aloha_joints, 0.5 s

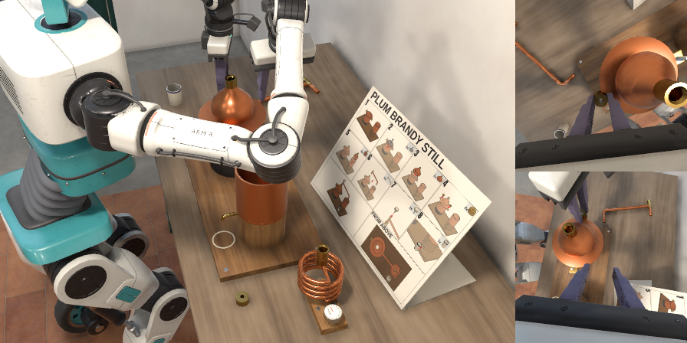R joints 87 56 -64 108 -78 93 -17, 452 -195 279, 11 33 -94, 95 -33 0, 52. L joints 100 12 -95 92 -80 87 -140, 429 -3 190, 0 0 -100, -63 -78 0, 29. Torso joints 302. Base. Camera -212 -1093 1053, 42 61 -67, 82 -57 -1
[1.747, 0.214, -1.650, 1.599, -1.397, 1.526, -2.446, 0.22, 1.516, 0.972, -1.121, 1.879, -1.365, 1.630, -0.294, 0.40, 0.302, 0.000, 0.000, 0.000]

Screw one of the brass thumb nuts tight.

[1.746, 0.211, -1.650, 1.595, -1.397, 1.527, -2.461, 0.31, 1.516, 0.972, -1.121, 1.880, -1.365, 1.630, -0.294, 0.40, 0.302, 0.000, 0.000, 0.000]
